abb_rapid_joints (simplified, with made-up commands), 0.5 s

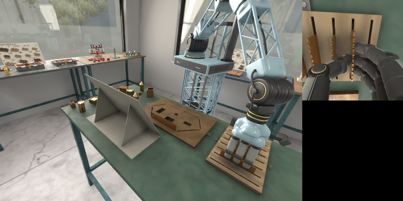R joints -57 54 4 86 -9 37 51, 460 661 49, 6 2 -100, 96 27 7, 0, tips 0 -12 176, 30 10 178, 0 11 178, -30 11 178. Torso joints 608. Base. Camera 948 794 483, -46 -75 -47, -86 51 3
MoveAbsJ [-57.2,54.3,3.9,86.2,-9.4,37.0,50.9], v10, fine, tool0;
g_MoveTo 0.0;
Set_thumb [0.0,-11.7,176.1];
Set_index [30.3,10.2,178.5];
Set_middle [0.0,10.5,178.2];
Set_ring [-30.3,10.7,178.2];
Set_torso [608.1];
Set_base [0.0,0.0,0.0];

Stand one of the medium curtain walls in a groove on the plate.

MoveAbsJ [-56.0,49.7,4.9,88.4,-9.7,39.2,48.3], v100, fine, tool0;
g_MoveTo 0.3;
Set_thumb [0.0,2.1,170.2];
Set_index [30.3,2.3,175.5];
Set_middle [0.0,3.8,176.0];
Set_ring [-30.3,4.2,175.8];
Set_base [0.2,0.0,0.0];
